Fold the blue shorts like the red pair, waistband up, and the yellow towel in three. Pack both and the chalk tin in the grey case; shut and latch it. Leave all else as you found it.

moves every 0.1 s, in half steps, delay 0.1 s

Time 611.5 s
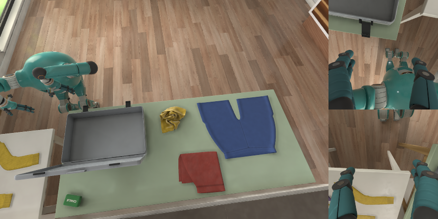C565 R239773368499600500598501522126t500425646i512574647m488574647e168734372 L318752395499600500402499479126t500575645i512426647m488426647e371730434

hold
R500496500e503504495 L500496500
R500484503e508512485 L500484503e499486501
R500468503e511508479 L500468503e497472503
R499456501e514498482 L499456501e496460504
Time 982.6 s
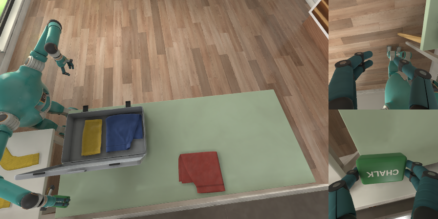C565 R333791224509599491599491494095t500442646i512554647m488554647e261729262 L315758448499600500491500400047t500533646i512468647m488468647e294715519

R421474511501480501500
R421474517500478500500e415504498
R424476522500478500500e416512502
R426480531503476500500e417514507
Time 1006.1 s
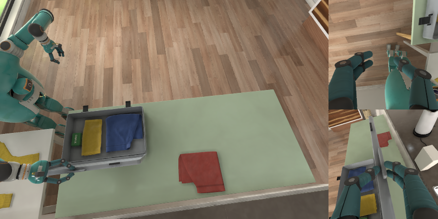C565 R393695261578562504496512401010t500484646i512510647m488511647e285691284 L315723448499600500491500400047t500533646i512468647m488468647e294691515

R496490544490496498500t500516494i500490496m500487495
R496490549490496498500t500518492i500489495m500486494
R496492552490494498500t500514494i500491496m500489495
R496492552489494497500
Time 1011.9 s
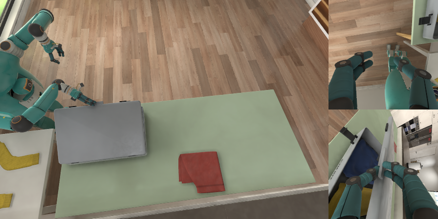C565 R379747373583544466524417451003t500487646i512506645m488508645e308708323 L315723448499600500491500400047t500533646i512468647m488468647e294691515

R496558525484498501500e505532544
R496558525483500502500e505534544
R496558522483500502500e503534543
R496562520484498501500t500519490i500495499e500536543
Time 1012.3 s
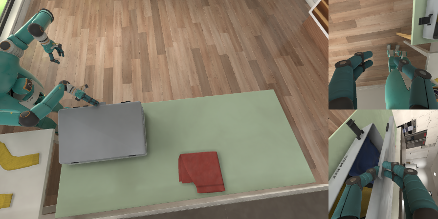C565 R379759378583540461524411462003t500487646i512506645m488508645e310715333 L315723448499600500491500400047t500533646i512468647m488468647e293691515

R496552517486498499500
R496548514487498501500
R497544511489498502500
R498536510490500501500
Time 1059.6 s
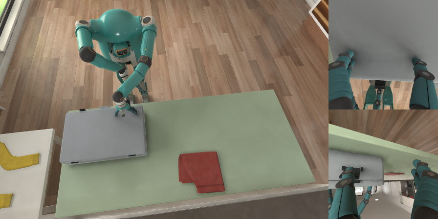C565 R441792413539567437585500553126t500424646i512574646m488574647e383691427 L427780367500600494401499487126t500576645i512426647m488425646e467717433

R500492492 Lm500511504
R500492492
R500490492t500499499 Lt500493503
R500490492
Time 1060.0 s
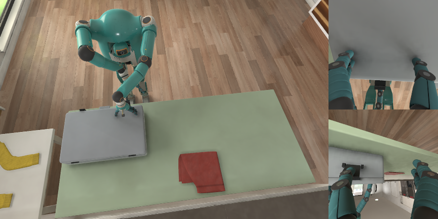C565 R441790412539567437585500553126t500426645i512574646m488574647e382689427 L427780367500600494401499487126t500576645i512426646m488425646e467717433

R500492492 Lm500512504
R500494492 Lm500512505
R501494489t500499500
R501492489e501488504 Lt500493503
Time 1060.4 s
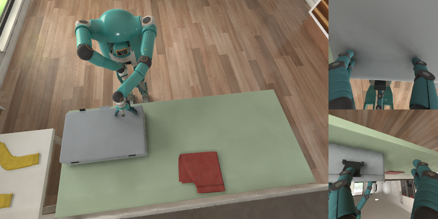C565 R441788411539567437585500553126t500425645i512574646m488574647e381687428 L427780367499600494401499487126t500576645i512426646m488425646e467717433

R501492489e501486504 L501528499
R501494489 Lm500513504
R501496489t500500501 Li500500501
R501494486 Lt500492503
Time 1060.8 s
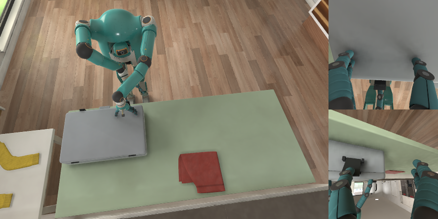C565 R441786409539567437585500553126t500424645i512574646m488574647e381685428 L427780367500600494401499487126t500576645i512426646m488425647e467717433

R501494486 Lm500513504
R501496489 Li500501500
R501498489
R501498489t500501500
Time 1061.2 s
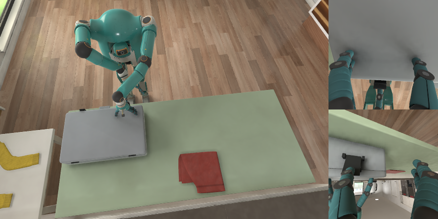C565 R441785407539567437585500553126t500424646i512574646m488574647e380684428 L427780367500600494401499488126t500576645i512426647m488425646e467717433

R500498492 Lm500514504
R500500492
R502500490
R500500492 Lm500514505
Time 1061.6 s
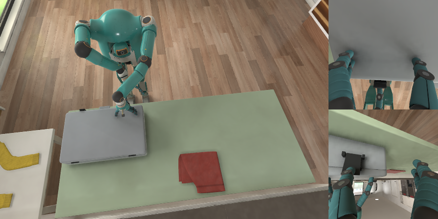C565 R442784406539567437585500553126t500425646i512574646m488574647e379683429 L427780367500600494401499488126t500576645i512426647m488425646e467717433

R500500492 Lt500491503
R499502490
R499502490 Lm500515505
R500502492
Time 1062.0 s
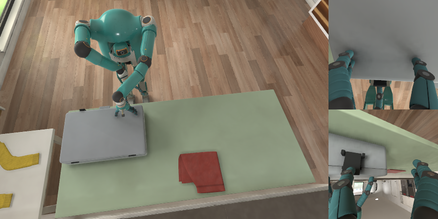C565 R442784405539567437585500553126t500425646i512574646m488574647e379683428 L427780367500600494401499488126t500576645i512426647m488425646e467717433

R502500490
R501500489t500499499
R501500486
hold
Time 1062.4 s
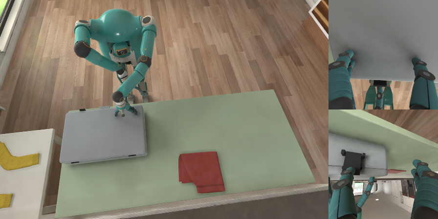C565 R442784404539567437585500553126t500426646i512574646m488574647e379683428 L427780367500600494401499488126t500576645i512426647m488425646e467717433

R502500485 Lm500516505
R502500482 Lt500490504
R501500480t500498500
R503500479
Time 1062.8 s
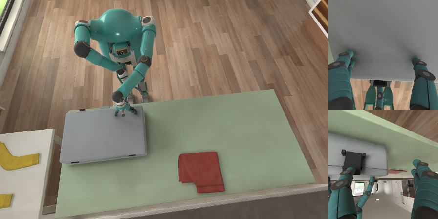C565 R442784404538567437585500552126t500426645i512574646m488574647e379683429 L427780367500600494401499488126t500576645i512426647m488425646e467717433

R503500479 Li500502500
Rt500497499 Lm500516505
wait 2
R499502487t500496498 L500522500
R499502493 L500512500i500500501m500517505
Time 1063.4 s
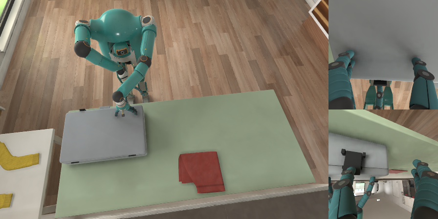C565 R442784403538567437586500551126t500426646i512574646m488574647e379683429 L427780367500600494401499488126t500576645i512427646m488425646e467717433

R498500504499494499500 L500500500i500499500
R496500514499494499500t500496498e499496501 L500486500502500496500t500491503
R497500524500494500500t500498499 L500472503m500509503
R497500530t500501500 L498462507501500499500t500502499m500494499
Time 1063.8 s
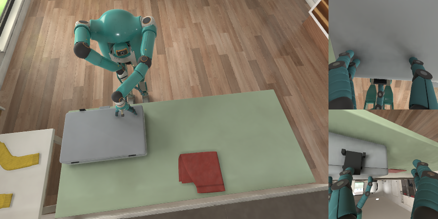C565 R441783404540566437585500553126t500423645i512574646m488574647e379683428 L427778367501600495401500488118t500568648i512427647m488439650e467716433

R496502528500498500500t500502501 L501462513t500507497m500487496
R496504525t500502501 L501468516t500508497m500487496
R497504521 L502472517t500506498m500491497
R500502518 L500476518m500495498
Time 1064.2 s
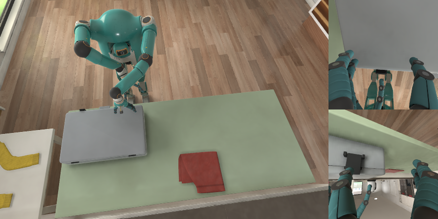C565 R440783410541566437584500554126t500424645i512574646m488574647e379682429 L427769369502600495401501488126t500572647i512426647m488431648e470711433

R499502514 L501482516
R498502510 L502488511
L502496506
L500502503
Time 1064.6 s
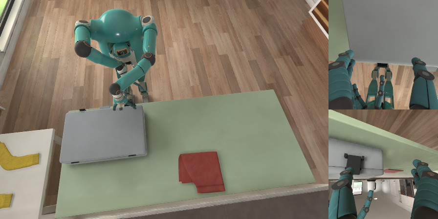C565 R440782413541566437584500554126t500424645i512574646m488574647e380682429 L427764373502600495401501488126t500575646i512426647m488426647e474708433

R500504500
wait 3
L500504500
R501504501 L500506500
hold
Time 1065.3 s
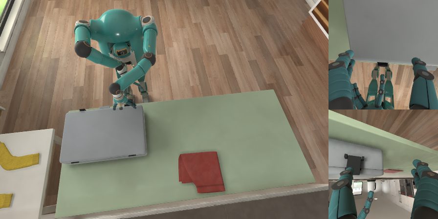C565 R440783413541566437584500555126t500424645i512574646m488574647e380682429 L427764373502600496401501488126t500575646i512426647m488426647e475708433

hold
hold
B499500500
B492500500
L500502500 B480499500
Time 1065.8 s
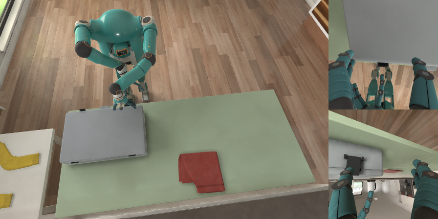C565 R440783413541566437584500555126t500424645i512574646m488574647e380682429 L427764373502600496401501488126t500575646i512426647m488426647e475709433

B466499500
B453499500
B445499500
B441499500
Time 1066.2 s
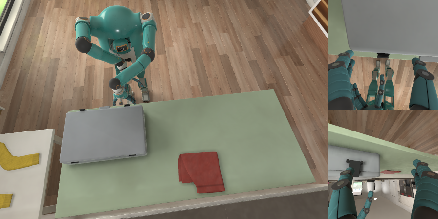C565 R439783426541566437584500555126t500424645i512574646m488574647e378682442 L425765386502600496401501488126t500575646i512426647m488426647e473709446

B441499500
B444499499
B451499499
B462499500
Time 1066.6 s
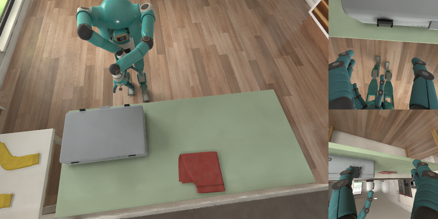C565 R435783452541566437584500554126t500424645i512574646m488574647e375683468 L422765412502600496401501488126t500575646i512426647m488426647e469709472

B476500500
B490500500
hold
hold
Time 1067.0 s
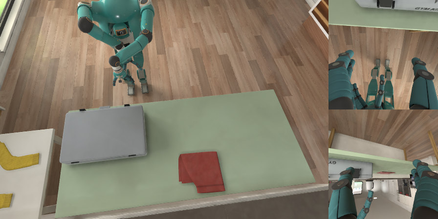C565 R434783465541566437584500554126t500424645i512574646m488574647e374683480 L421764425502600495401501488126t500575646i512426647m488426647e468709484

hold
hold
hold
hold
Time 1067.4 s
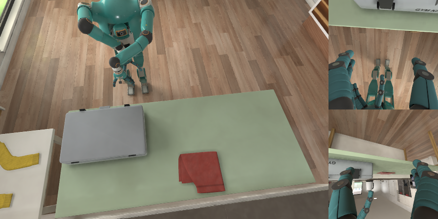C565 R434783463541566437584500554126t500424645i512574646m488574647e374682479 L421765423502600496401501488126t500575646i512426647m488426647e468709483

hold
hold
hold
hold
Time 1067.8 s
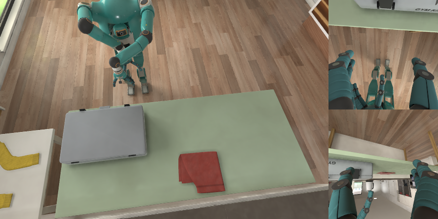C565 R434783463541566437584500554126t500424645i512574646m488574647e374683479 L421765423502600496401501488126t500575646i512426647m488426647e468709483

hold
hold
hold
hold
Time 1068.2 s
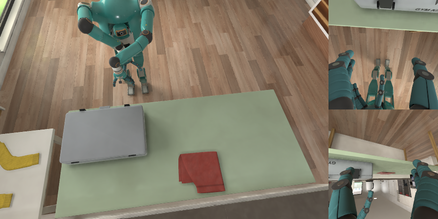C565 R434783463541566437584500554126t500424645i512574646m488574647e374683479 L421765423502600496401501488126t500575646i512426647m488426647e468709483

hold
hold
hold
hold
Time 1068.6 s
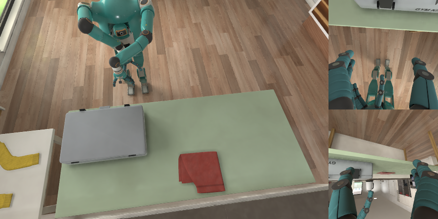C565 R434783464541566437584500554126t500424645i512574646m488574647e374683479 L421765423502600496401501488126t500575646i512426647m488426647e468709483

done
